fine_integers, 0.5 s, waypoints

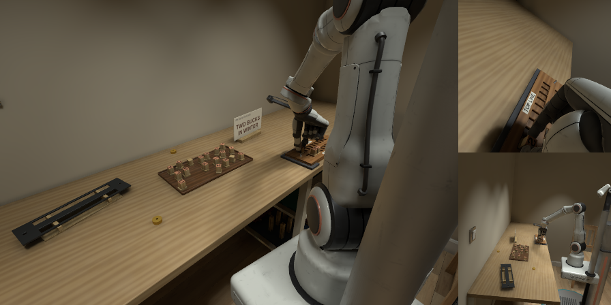R 463 -358 845, 4 -1 -100, 16 -99 1, 3, tips 22 49 176, 23 83 178, 9 64 89, -14 61 80, -31 59 72. Base. Camera -101 355 1264, 75 -48 -46, -54 -84 -2
46306,-35787,84529,31217,2518,682,302,2150,4938,17615,2258,8312,17767,941,6427,8888,-1410,6092,7961,-3114,5948,7223,0,0,0

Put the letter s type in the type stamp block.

46295,-35808,84521,31227,2509,663,1010,2130,4401,17636,2155,8808,17797,933,6442,8899,-1430,6130,7945,-3040,5910,7254,-10,3,0
